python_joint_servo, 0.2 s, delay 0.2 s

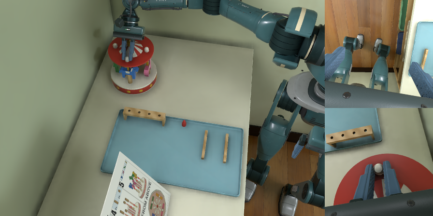R joints 107 122 -100 55 -63 82 -84, 130 -758 968, 58 13 -81, 24 -97 2, 16. L joints 99 8 -86 102 -80 93 -85, 349 -47 1060, 0 0 -100, 0 -100 0, 110. Torso joints 420. Base. Camera 877 -272 1870, -53 -24 -82, -40 91 -1
right.servo_j([1.860, 2.134, -1.752, 0.956, -1.107, 1.430, -1.469])
right.gripper.move(0.016)
left.servo_j([1.735, 0.142, -1.498, 1.787, -1.391, 1.629, -1.485])
left.gripper.move(0.110)
torso.move(0.420)
base.move(0.000, 0.000, 0.000)

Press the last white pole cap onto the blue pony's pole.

right.gripper.move(0.031)
